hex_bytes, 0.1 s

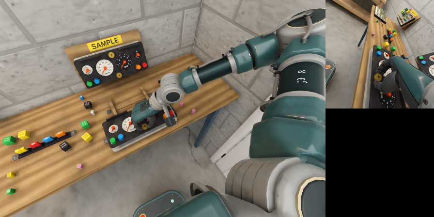R -74 522 275, 0 100 0, -99 0 -12, 18, tips 16 30 124, 24 63 126, 6 63 126, -11 43 56, -22 42 50. Base. Camera 587, 0 82 57, 100 0 0

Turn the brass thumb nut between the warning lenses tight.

8008008007FC802922F7C800800800800800800800800800800800800800800800800800800
